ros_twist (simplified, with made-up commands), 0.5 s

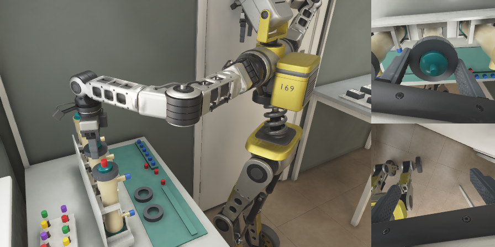R 276 -318 1226, 3 -7 -100, 13 -99 7, 110. L 339 580 1028, 0 0 -100, 72 -69 0, 67. Base. Camera -291 1003 1503, 50 -72 -48, -82 -58 1

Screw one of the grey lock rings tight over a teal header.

right_twist: {linear: {x: 0.000, y: 0.000, z: 0.000}, angular: {x: 0.00, y: 0.00, z: 0.00}}
right_gripper: {position: 0.110}
left_twist: {linear: {x: 0.001, y: 0.000, z: -0.001}, angular: {x: -0.01, y: -0.01, z: -0.57}}
left_gripper: {position: 0.082}
cmd_vel: {linear: {x: 0.000, y: 0.000}, angular: {z: 0.000}}
